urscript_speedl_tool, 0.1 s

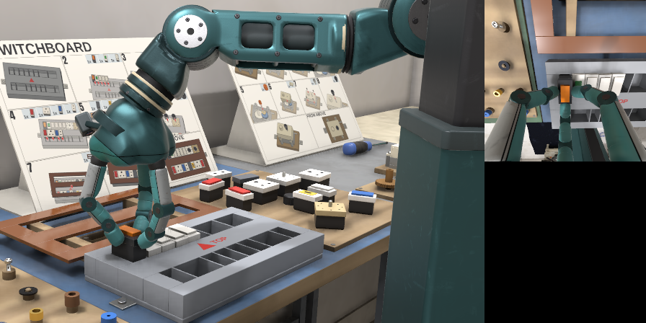R -118 279 768, 1 100 1, 94 -2 35, 23, tips 0 -20 152, 17 10 152, -16 9 151. Base. Camera 340, 1 23 97, 100 -4 0

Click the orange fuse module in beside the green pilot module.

speedl(in_tool([0.001, -0.001, 0.010, 0.00, 0.00, 0.00]), a=5)
rq_move(242)
set_thumb([0.000, 0.000, 0.000])
set_index([0.000, 0.000, 0.000])
set_middle([0.000, 0.000, 0.000])
set_base([0.000, 0.000, 0.00])
